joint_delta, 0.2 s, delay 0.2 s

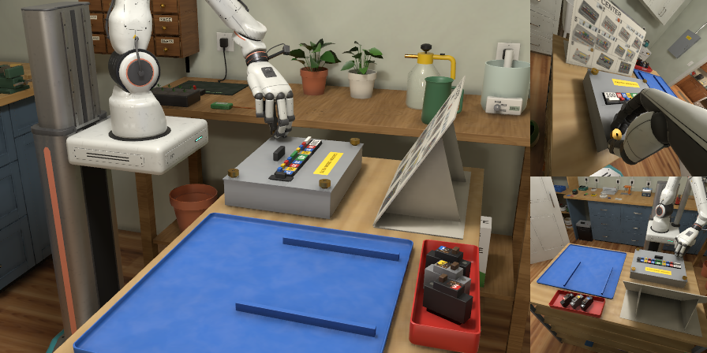R joints -46 1 139 -66 62 108, 407 167 95, 0 -1 -100, 72 -70 1, 18, tips 22 45 176, 33 83 177, 9 85 177, -14 57 90, -30 55 81. Torso joints 578. Base. Camera 950 -1407 599, -32 87 -36, 94 34 -2

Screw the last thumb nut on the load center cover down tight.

R527620345613724613484t501512497i500496499m500495499r500501494l500502495 B500500500
